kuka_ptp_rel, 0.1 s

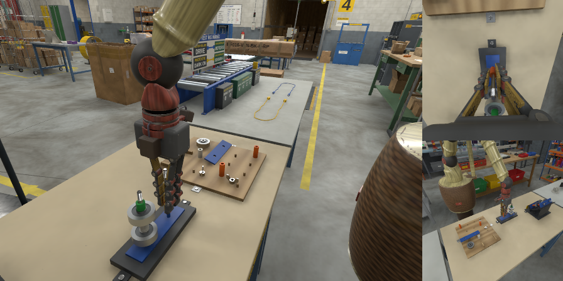R joints -42 30 33 83 0 34 -68, 477 407 60, 0 0 -100, -94 -34 0, 14. Torso joints 329. Base. Camera 145 611 396, 63 -63 -45, -70 -72 3

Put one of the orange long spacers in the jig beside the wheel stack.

PTP_REL {A1 0.00, A2 0.38, A3 0.13, A4 -0.19, A5 0.00, A6 -0.32, A7 0.00}
GRIP(8.8)
